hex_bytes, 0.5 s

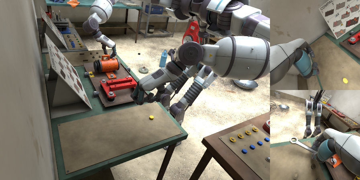R -132 555 1231, 5 98 20, 97 1 -26, 14, tips 21 40 153, 34 74 154, 9 75 154. L 99 436 539, 0 100 0, 93 0 36, 10, tips 24 -37 133, 26 -80 135, 9 -54 93. Base. Camera 608, 7 57 82, 99 -12 0

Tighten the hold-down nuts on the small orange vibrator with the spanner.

7D47F97F8800800800FEA800800800800800800800800800800800800800800800EA0800800800800800800800800800800800800
